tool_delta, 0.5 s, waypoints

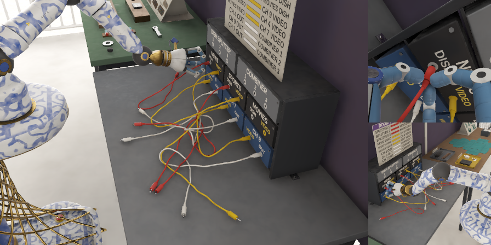R 75 675 1273, 92 27 27, 37 -49 -78, 13, tips 0 -17 131, 8 5 128, -14 8 131. Base. Camera 1628, 0 60 80, 100 1 0

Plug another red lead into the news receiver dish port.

R497498497500500500501t500503501i503501504m503499501 B500500500
